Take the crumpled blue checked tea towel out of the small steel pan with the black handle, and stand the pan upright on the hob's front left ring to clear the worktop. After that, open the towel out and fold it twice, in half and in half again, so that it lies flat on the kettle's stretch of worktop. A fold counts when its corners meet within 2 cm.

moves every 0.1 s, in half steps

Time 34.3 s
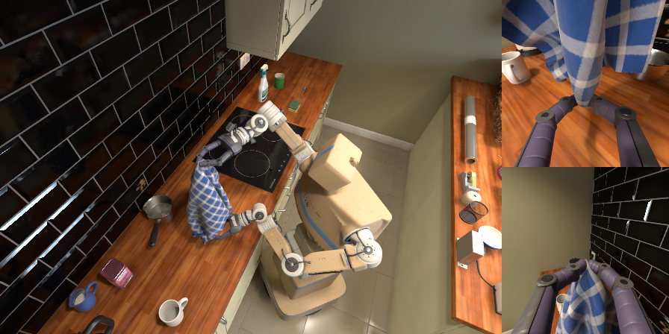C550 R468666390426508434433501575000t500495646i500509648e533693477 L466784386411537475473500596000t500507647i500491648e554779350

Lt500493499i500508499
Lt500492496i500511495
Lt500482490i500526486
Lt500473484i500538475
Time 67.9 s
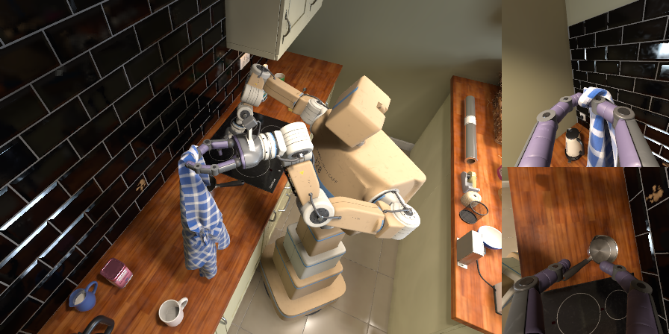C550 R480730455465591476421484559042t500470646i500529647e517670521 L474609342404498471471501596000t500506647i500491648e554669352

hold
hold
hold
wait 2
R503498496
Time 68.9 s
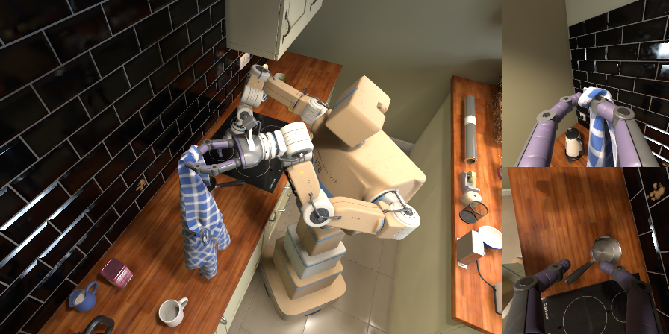C550 R480731452465590473424490564042t500470646i500529647e516672520 L474609342404498471471501596000t500506647i500491648e554669352

R507512461474526489500
R509514455470532488500
R510514450466538482500
R509514444461542479500
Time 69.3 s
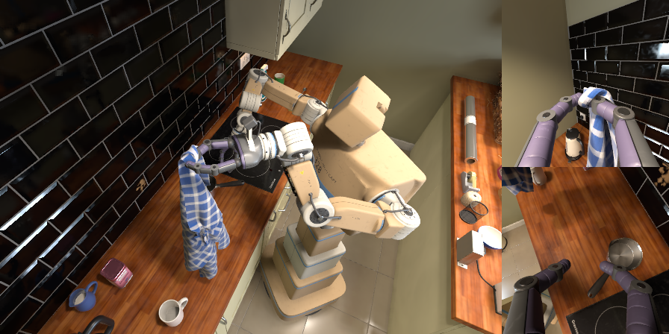C550 R481735443467587463441511580042t500470646i500529647e515676520 L474609342404498471471501596000t500506647i500491648e554669352

R511514440456546473500
R512514438452552468500
R512512438447558462500
R514510436444564455500
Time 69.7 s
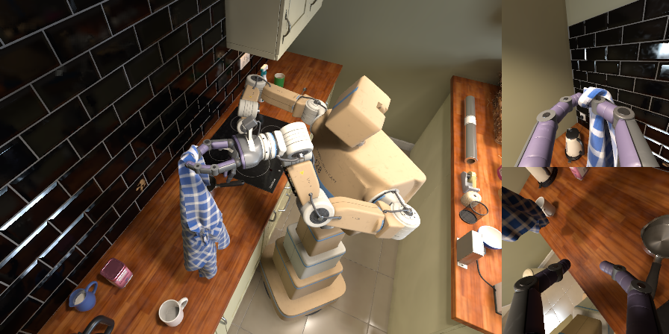C550 R483738429469579447480549585042t500470646i500529647e513683519 L474609342404498471471501596000t500506647i500491648e554669352

R514508438443564449500
R512504438438568441500e500562502
R509502444435572433500
R506498453435574427500
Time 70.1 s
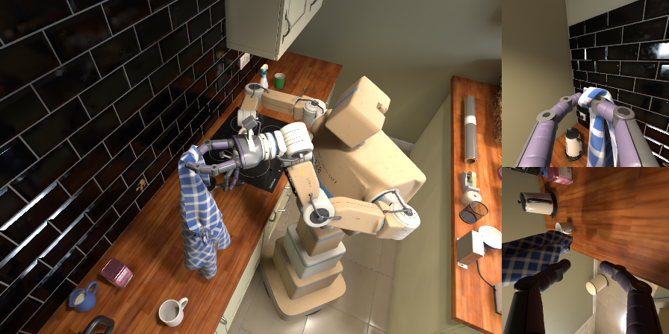C550 R484740417468565431542575551042t500470646i500529647e513695519 L474609342404498471471501596000t500506647i500491648e554669352

R501496460432576424500
R498496468429576418500
R493498477426576410500
R486498488426578406500
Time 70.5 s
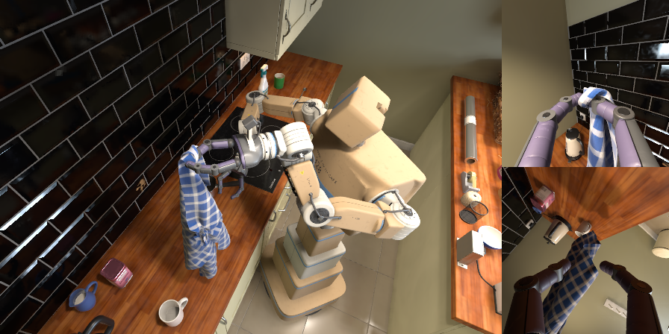C550 R483739410461548422589541480042t500470646i500529647e516706521 L474609342404498471471501596000t500506647i500491648e554669352

R482502500426576406500
R481506510422576405500
R477512523420576405500
R476516533420574409500
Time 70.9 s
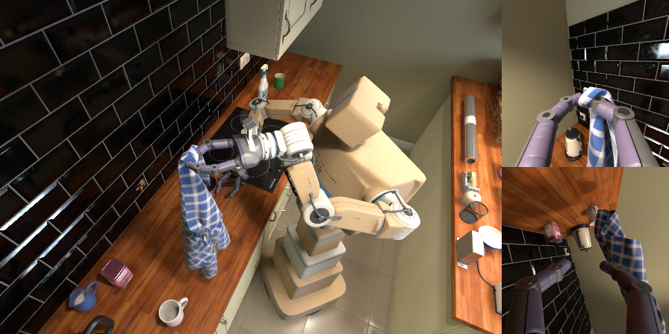C550 R477740412446536424563458435042t500470646i500529647e522717523 L474609342404498471471501596000t500506647i500491648e554669352

R475522541421574411500
R478528549419574413500
R481534557419572419500
R484538564420572423500
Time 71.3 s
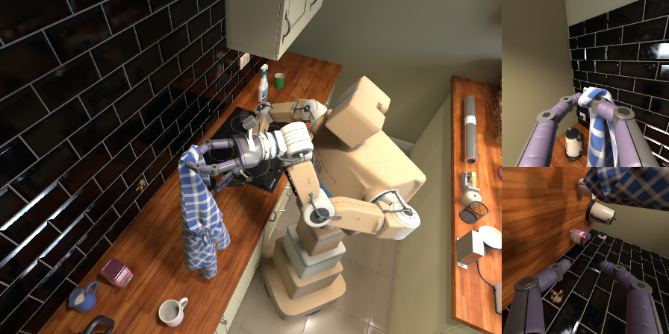C550 R472747423431534437488408463042t500470646i500529647e530726526 L474609342404498471471501596000t500506647i500491648e554669352

R486542568423572431500e536528512
R492544569425572435500
R497546571428568442500
R503546570433566450500
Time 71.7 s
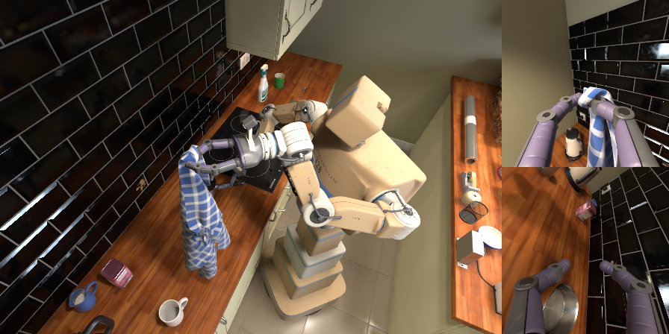C550 R469757438421540454444423531042t500470646i500529647e537731529 L474609342404498471471501596000t500506647i500491648e554669352

R506544568440562455500e531518508
R512540563447558462500e525512509
R513536559452554468500
R515534553456550471500
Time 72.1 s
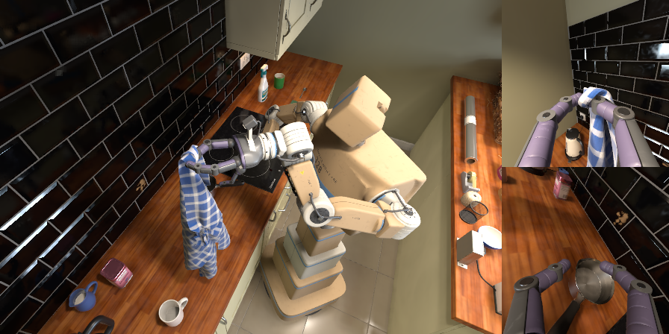C550 R471766452418549471450462578042t500470646i500529647e544734531 L474609342404498471471501596000t500506647i500491648e554669352

R516528544463544476500
R515524536470536484500e514508502
R514518531476530487500
R511512523485522490500
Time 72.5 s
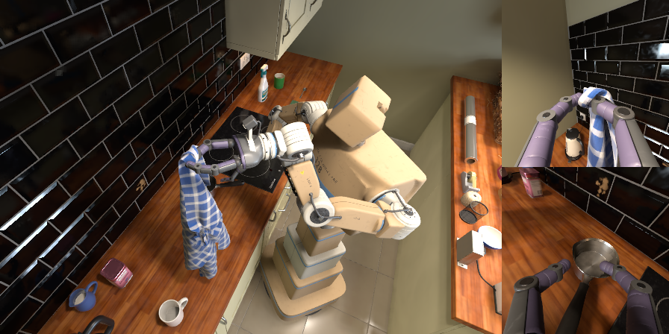C550 R473772461418554481470489595042t500470646i500529647e548735532 L474609342404498471471501596000t500506647i500491648e554669352

R510508513489514493500
R507500505496506499500
hold
hold
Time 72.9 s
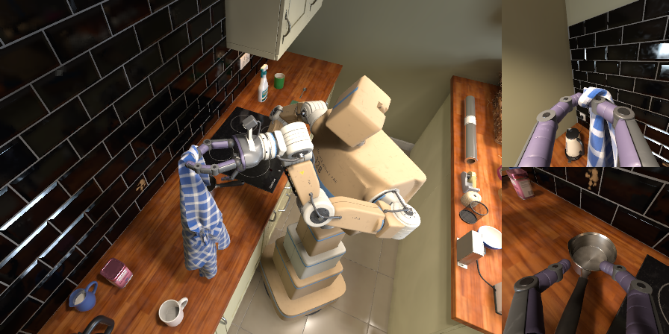C550 R474773464419556483476494597042t500470646i500529647e549736533 L474609342404498471471501596000t500506647i500491648e554669352

hold
R504498498
R504500498500502500500
R505514495498510500500
R508532497494520503500
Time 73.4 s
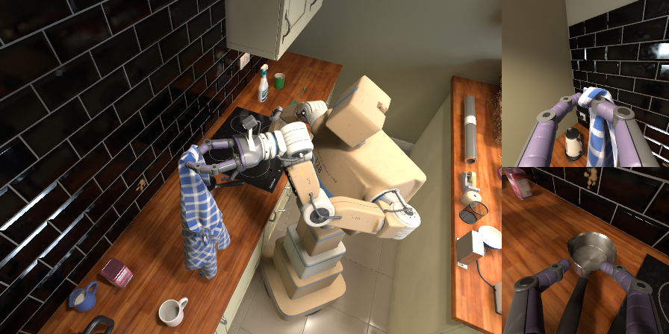C550 R474775463418556485479495598042t500470646i500529647e550738530 L474609342404498471471501596000t500506647i500491648e554669352

R510548497495528505500
R512554499495532505500
R512550499496528502500
R508544499498520502500
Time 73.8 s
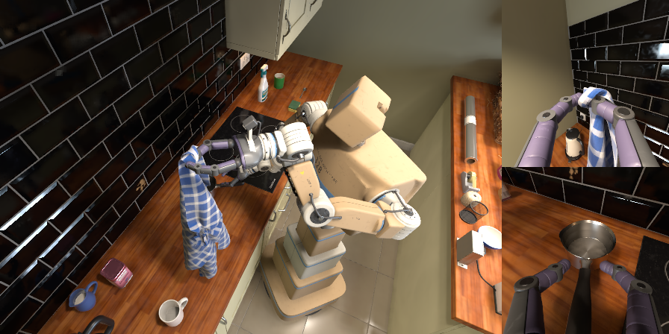C550 R475785463416554499498499600042t500470646i500529647e555751515 L474609342404498471471501596000t500506647i500491648e554669352

R506540499498512502500e505514475
R504538501
R502532500
R504528498
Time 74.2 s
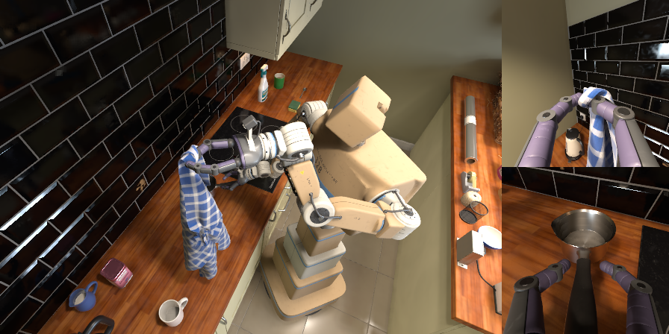C550 R475794464415553503503500600042t500470646i500529647e556753512 L474609342404498471471501596000t500506647i500491648e554669352

R504516498
R504504500
hold
hold
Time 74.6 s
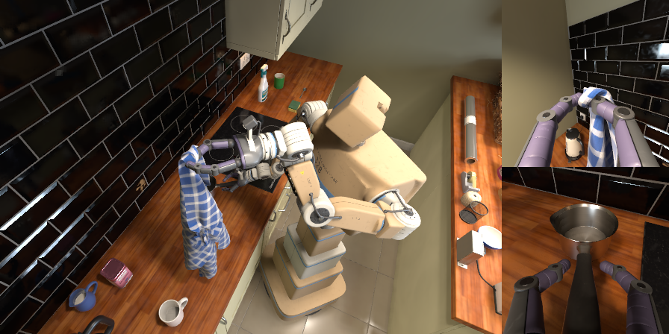C550 R475796464415553503503500600042t500470646i500529647e557754512 L474609342404498471471501596000t500506647i500491648e554669352

hold
hold
R502496498
hold
R502496498
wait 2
Rt500506500i500495500
hold
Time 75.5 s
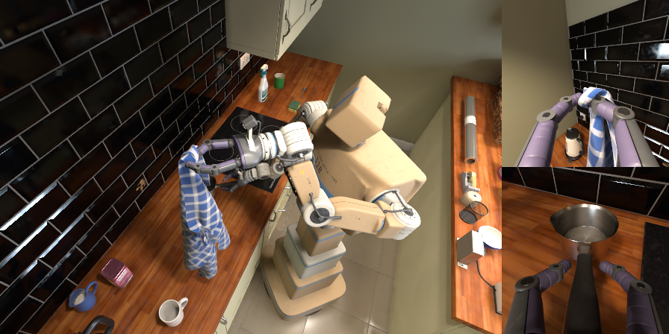C550 R475796464415553503503500600037t500473646i500527647e557754512 L474609342404498471471501596000t500506647i500491648e554669352

Rt500506500i500495500
Rt500506500i500495500
Rt500506500i500495500
Rt500506500i500495500
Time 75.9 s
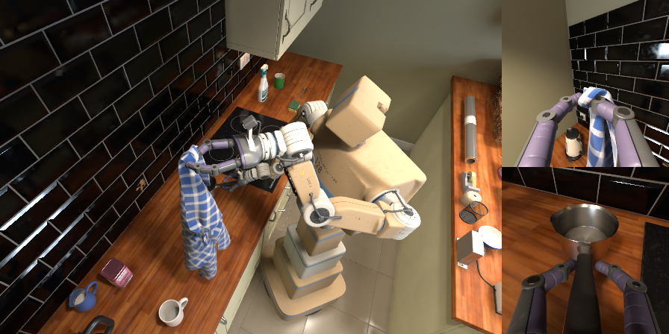C550 R475796464415553503503500600025t500480647i500521647e557754512 L474609342404498471471501596000t500506647i500491648e554669352

Rt500501500i500495500
Ri500495500
Rt500502499i500499499
Rt500512496i500486495
Rt500522491i500473487
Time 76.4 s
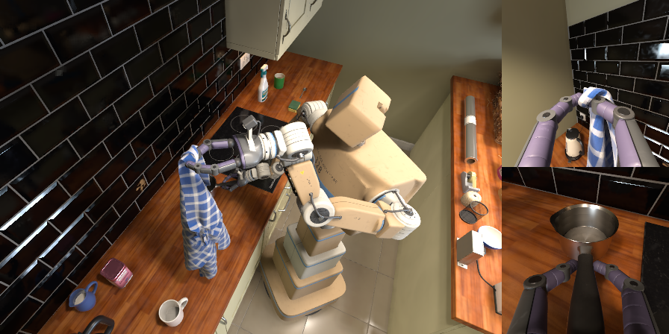C550 R475796464415553503503500600018t500483646i500518646e557754512 L474609342404498471471501596000t500506647i500491648e554669352

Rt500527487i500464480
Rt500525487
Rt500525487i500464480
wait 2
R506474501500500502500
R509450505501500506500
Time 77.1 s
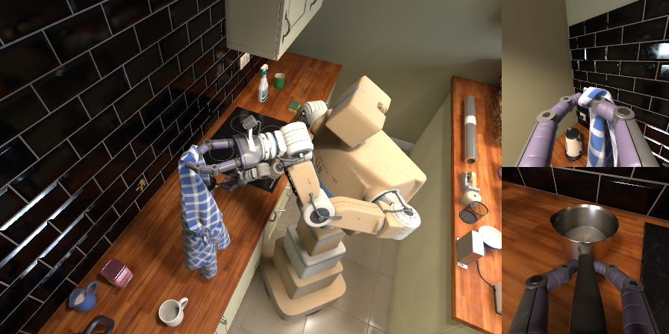C550 R475795464415553503503500600016t500484646i500517646e557754512 L474609342404498471471501596000t500506647i500491648e554669352

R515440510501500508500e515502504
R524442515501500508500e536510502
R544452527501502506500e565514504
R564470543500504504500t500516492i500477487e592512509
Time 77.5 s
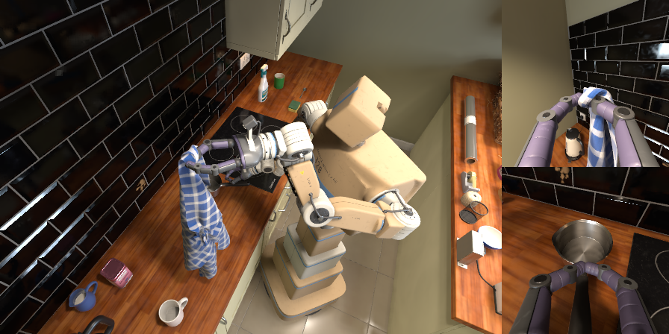C550 R480784467413550503503500600000t500494642i500505641e564755513 L474609342404498471471501596000t500506647i500491648e554669352

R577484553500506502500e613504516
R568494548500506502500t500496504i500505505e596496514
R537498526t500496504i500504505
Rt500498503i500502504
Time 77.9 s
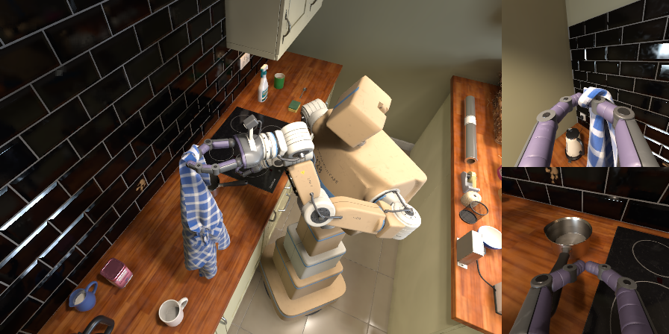C550 R493782476413549505506500600000t500492645i500508645e582754517 L475608342404498471471501596000t500506647i500491648e554669352

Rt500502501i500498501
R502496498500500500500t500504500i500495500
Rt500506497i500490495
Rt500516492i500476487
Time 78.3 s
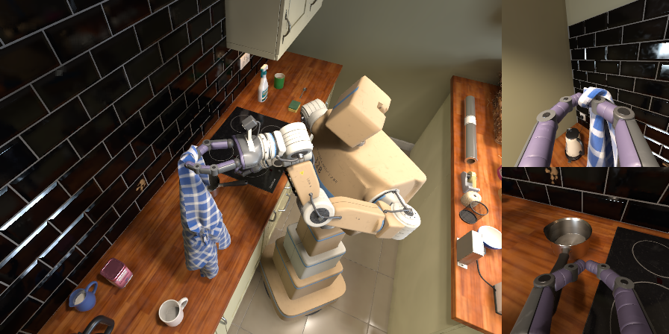C550 R492782476413549505506500600000t500493646i500506647e582754517 L474609342404498471471501596000t500506647i500491648e554669352

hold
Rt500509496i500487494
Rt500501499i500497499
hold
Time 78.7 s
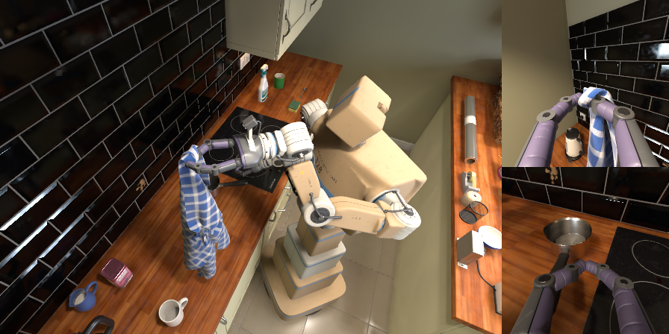C550 R492782476413549505506500600000t500494645i500506646e582754517 L474609342404498471471501596000t500506647i500491648e554669352

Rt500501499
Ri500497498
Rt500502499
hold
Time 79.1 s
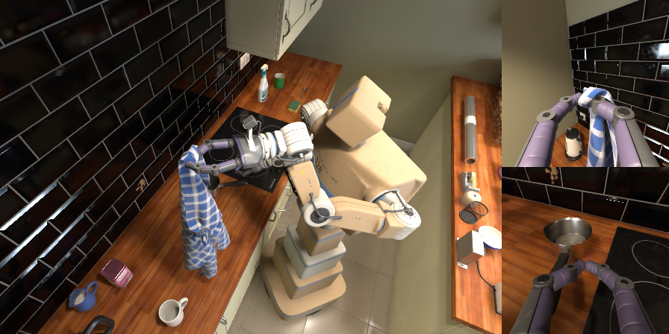C550 R492782476413549505506500600000t500493645i500506646e582754517 L474609342404498471471501596000t500506647i500491648e554669352

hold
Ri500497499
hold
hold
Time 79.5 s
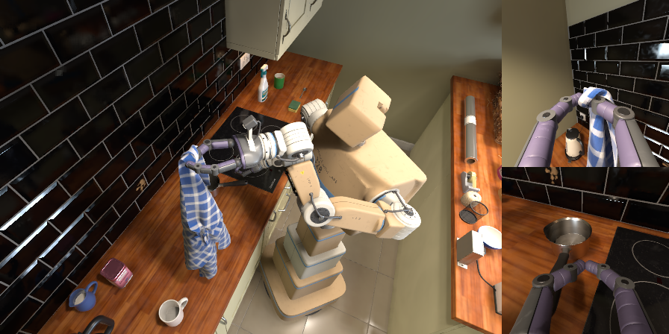C550 R492782476413549505506500600000t500493645i500506646e582754517 L474609342404498471471501596000t500506647i500491648e554669352

R497492490t500499499i500500499
R485484480t500489501i500511501e501518462
R474484471t500480501i500521501e497524442
R468490466500502498500t500479501i500523501e490526433
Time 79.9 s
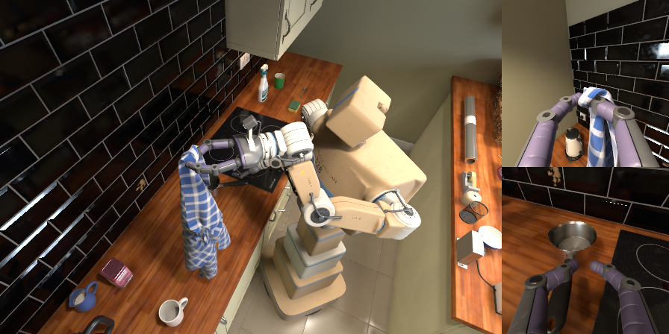C550 R488780472413549506507500600023t500479646i500519647e582757510 L474609342404498471471501596000t500506647i500491648e554669352

R468498466500504496500i500516500e485522427
R468504466500506496500e481518428
R470508467501506496500i500502500
R472508471501504496500
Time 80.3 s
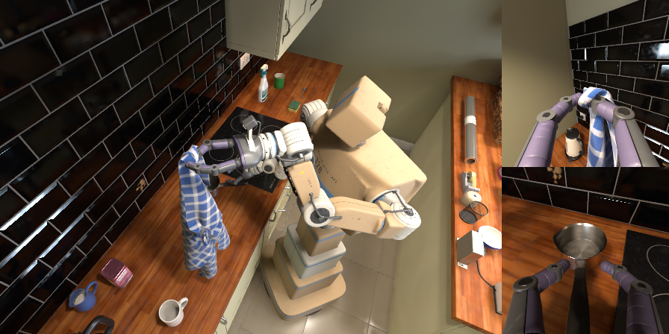C550 R481782466415552509511500599044t500469646i500530647e578761496 L474609342404498471471501596000t500506647i500491648e554669352

R481504480t500501500
hold
hold
hold
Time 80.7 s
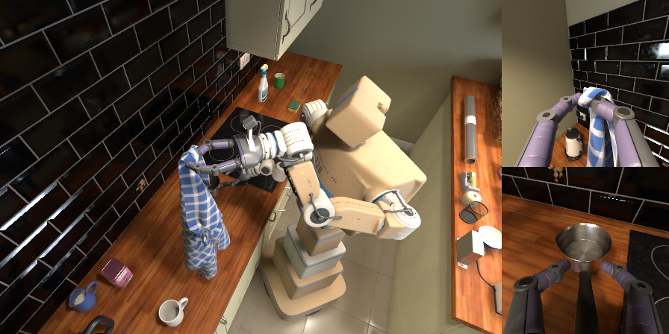C550 R479783464416553510511500599043t500470646i500529647e576762492 L474609342404498471471501596000t500506647i500491648e554669352

R502496500
hold
R502506500
R504520501
R504528501500498500500
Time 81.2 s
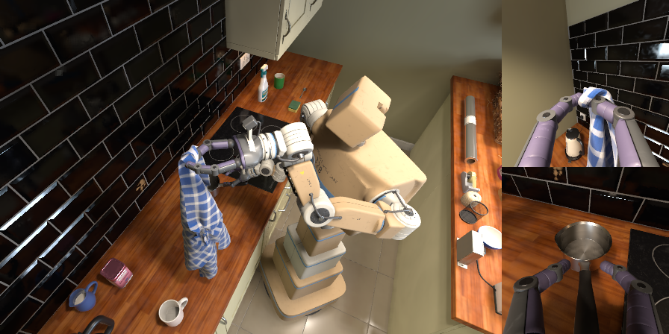C550 R479785464416553510511499599043t500470646i500529647e576762493 L474609342404498471471501596000t500506647i500491648e554669352

R504530501
R504530501
R504530501500498500500
R504528501
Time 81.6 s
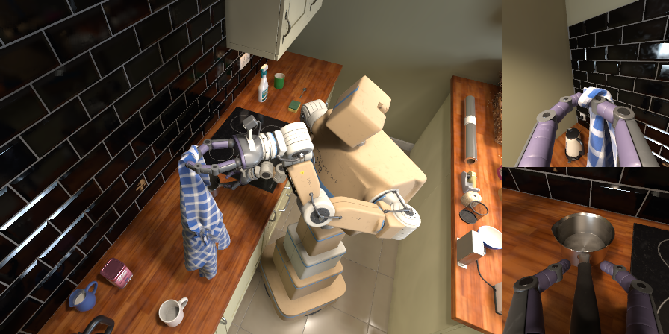C550 R479792464416553509510499600043t500470646i500529647e577761497 L474609342404498471471501596000t500506647i500491648e554669352

R504528501498496500500
R504520500
hold
R502498500
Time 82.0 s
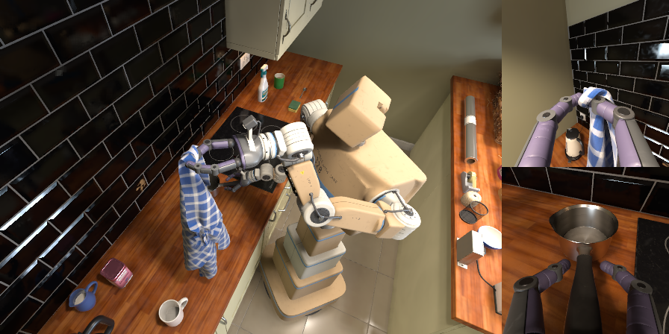C550 R479797465415553507508500600043t500470646i500529647e578761499 L474609342404498471471501596000t500506647i500491648e554669352

hold
hold
hold
Rt500505500i500495500
hold
